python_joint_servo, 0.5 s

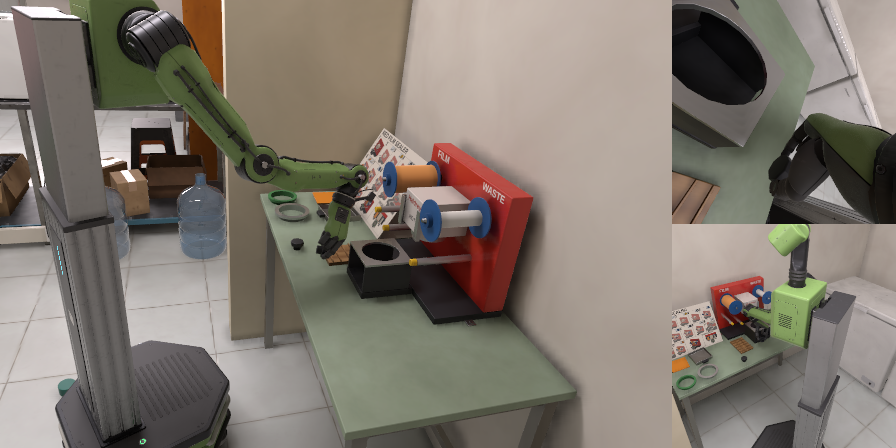R joints 28 17 54 -112 102, 433 -338 90, -22 40 -89, -57 -79 -22, 22, tips 15 20 124, 16 70 125, 7 45 63, -10 43 56. Torso joints 822. Base. Camera -342 -1272 775, 59 68 -44, 78 -62 8
arm.servo_j([0.497, 0.302, 0.935, -1.962, 1.789])
arm.gripper.move(0.022)
arm.move_thumb(0.015, 0.020, 0.124)
arm.move_index(0.016, 0.070, 0.125)
arm.move_middle(0.007, 0.045, 0.063)
arm.move_ring(-0.010, 0.043, 0.056)
torso.move(0.822)
base.move(0.000, 0.000, 0.000)

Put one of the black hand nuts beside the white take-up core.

arm.servo_j([0.455, 0.440, 1.042, -1.970, 1.082])
arm.gripper.move(0.007)
arm.move_thumb(0.017, 0.041, 0.119)
arm.move_index(0.018, 0.049, 0.119)
arm.move_middle(0.007, 0.045, 0.062)
